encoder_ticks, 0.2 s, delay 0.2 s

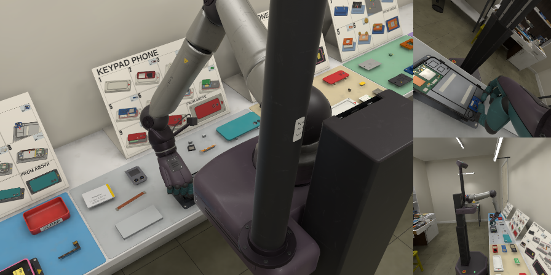R joints 15 79 33 95 140 -52 40, 378 73 23, 10 -1 -99, -99 1 -10, 1, tips 17 33 107, 19 54 106, 7 45 63, -10 43 56, -22 42 51. Torso joints 877. Base. Camera -321 424 904, 64 -40 -66, -55 -84 -2
2214,2950,2419,3123,3636,1453,2498,1,17,33,107,19,54,106,7,45,63,-10,43,56,-22,42,51,877,0,0,2048

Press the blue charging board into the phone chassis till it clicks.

2231,2988,2435,3039,3676,1335,2432,1,17,37,106,18,57,107,7,44,74,-10,41,66,-21,39,60,877,0,0,2048
